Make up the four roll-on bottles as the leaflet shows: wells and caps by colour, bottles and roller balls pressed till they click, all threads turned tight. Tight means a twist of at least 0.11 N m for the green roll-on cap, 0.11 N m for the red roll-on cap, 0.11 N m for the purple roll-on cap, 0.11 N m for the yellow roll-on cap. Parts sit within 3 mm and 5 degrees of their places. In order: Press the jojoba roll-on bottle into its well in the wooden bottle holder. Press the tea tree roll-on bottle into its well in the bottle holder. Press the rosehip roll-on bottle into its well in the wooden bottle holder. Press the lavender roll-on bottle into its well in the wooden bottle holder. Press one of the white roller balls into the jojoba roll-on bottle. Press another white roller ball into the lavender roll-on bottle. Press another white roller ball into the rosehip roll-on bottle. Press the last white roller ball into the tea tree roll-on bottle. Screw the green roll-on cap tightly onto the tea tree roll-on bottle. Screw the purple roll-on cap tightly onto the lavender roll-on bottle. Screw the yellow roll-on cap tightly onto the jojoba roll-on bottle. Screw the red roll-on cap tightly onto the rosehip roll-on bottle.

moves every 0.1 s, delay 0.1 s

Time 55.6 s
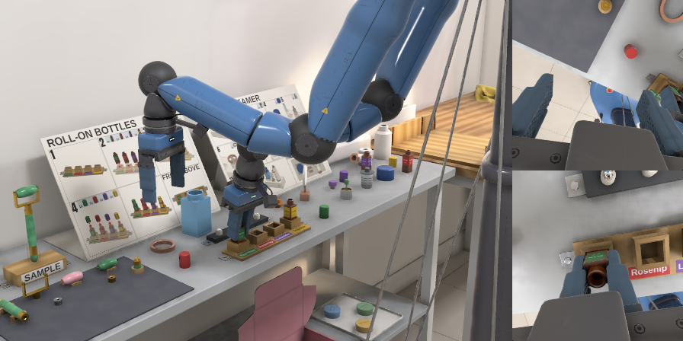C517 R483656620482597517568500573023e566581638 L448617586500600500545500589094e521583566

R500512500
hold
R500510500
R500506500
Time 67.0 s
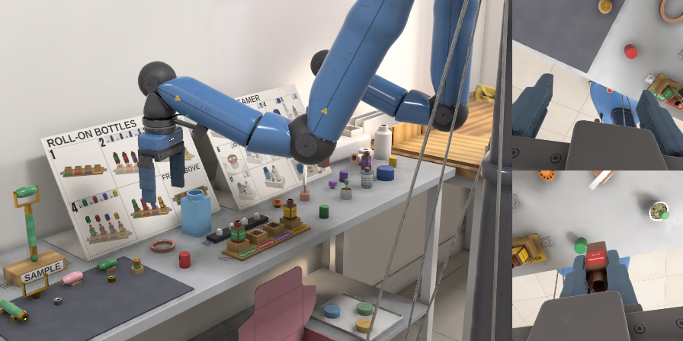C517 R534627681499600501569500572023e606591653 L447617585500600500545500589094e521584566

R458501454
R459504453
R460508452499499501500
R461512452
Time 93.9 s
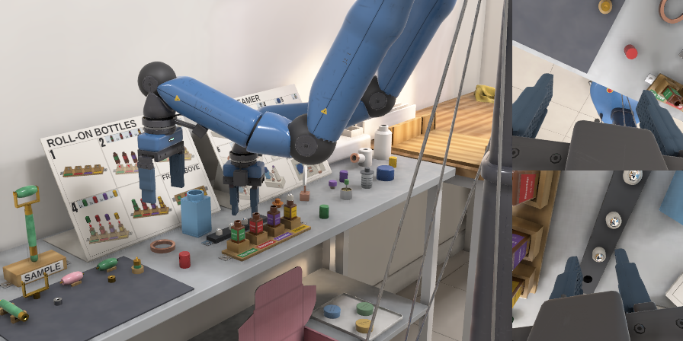C517 R487657656500600500402500522038e565583654 L447617585500600500545500589094e521584566

R501501500500500500500
R500500500
hold
hold
hold
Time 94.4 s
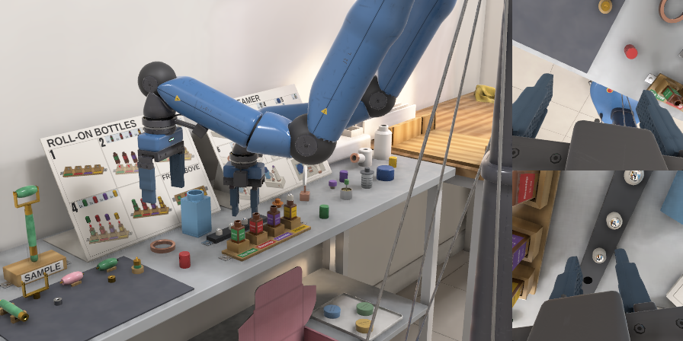C517 R487657656500600500402500521038e565583654 L447617585500600500545500589094e521584566

R500501500
R500504500
R499505500
R499505500
R500505500
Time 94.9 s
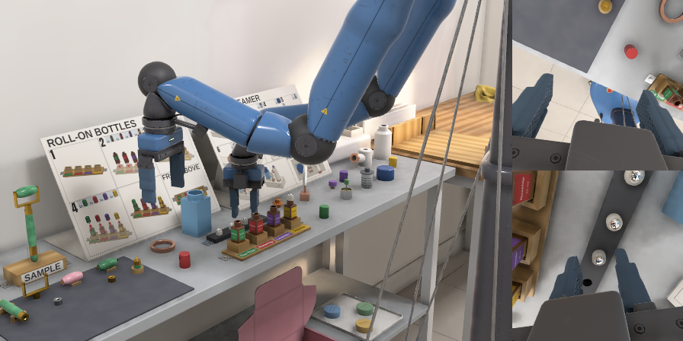C517 R487659656500600500402500522038e565582654 L447617585500600500545500589094e521584566

R500505500
R499505500
R499505500
R500505500
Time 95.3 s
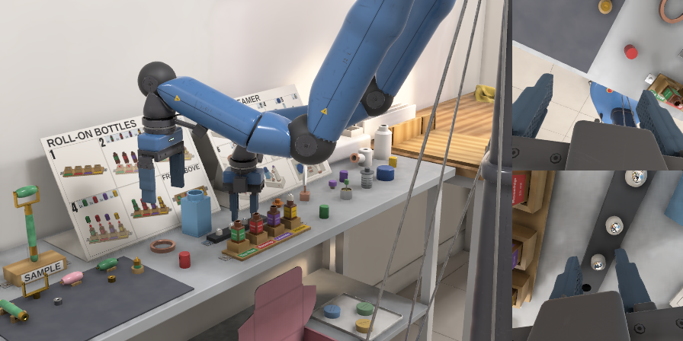C517 R486661656500600500402500522038e563582654 L447617585500600500545500589094e521584566

R501505500
hold
hold
R500500500500500500462
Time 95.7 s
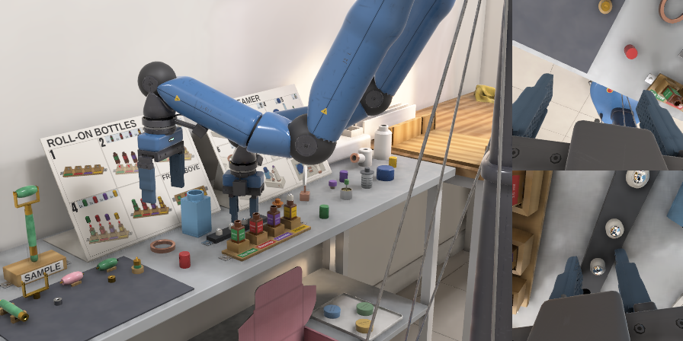C517 R487663656500600500402500522038e563581654 L447617585500600500545500589094e521584566

hold
hold
hold
hold
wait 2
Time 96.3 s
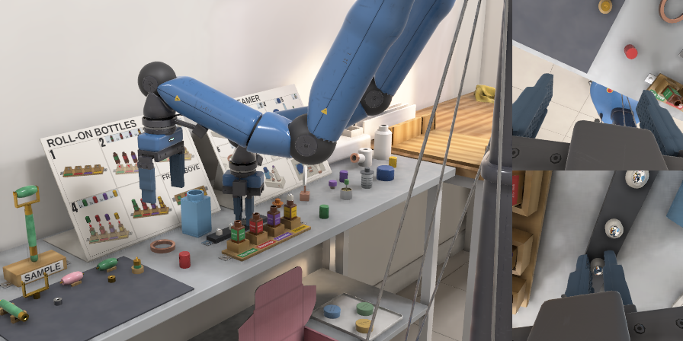C517 R486663656500600500402500522015e563581654 L447617585500600500545500589094e521584566

hold
hold
R501495500
R501487500
R503473498
